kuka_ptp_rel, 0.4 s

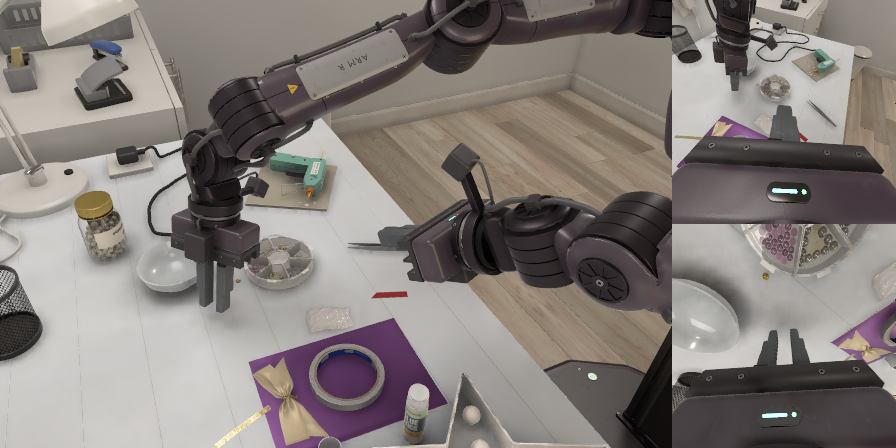R joints 88 11 -132 21 -50 44 79, 729 -249 33, 19 20 -96, -67 75 2, 17. L joints 81 32 -93 103 -22 -6 -98, 521 -134 163, 31 -82 -48, -94 -35 -1, 0. Torso joints 628. Camera 776 309 573, -30 -73 -61, -92 39 -1

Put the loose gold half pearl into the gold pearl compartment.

R: PTP_REL {A1 1.09, A2 0.88, A3 4.69, A4 -0.37, A5 -13.16, A6 -7.34, A7 12.78}
L: PTP_REL {A1 0.00, A2 -0.03, A3 0.00, A4 -0.05, A5 -0.01, A6 0.02, A7 0.01}
